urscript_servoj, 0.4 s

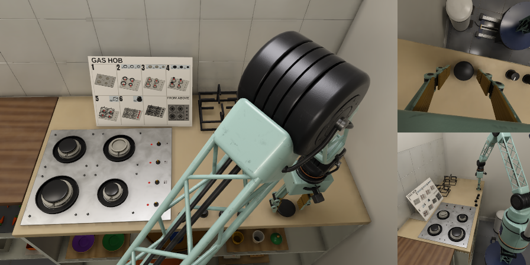R joints 53 38 112 0 31 -58, 459 -566 29, 0 0 -100, -9 100 0, 88. Torso joints 101. Camera 30 -201 1005, 61 -4 -79, -3 -100 3
servoj([0.9221, 0.6567, 1.9475, 0.0004, 0.5418, -1.0100])
rq_move(128)
set_torso([0.101])

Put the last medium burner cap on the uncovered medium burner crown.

servoj([0.9217, 0.6653, 1.9513, 0.0008, 0.5273, -1.0100])
rq_move(164)
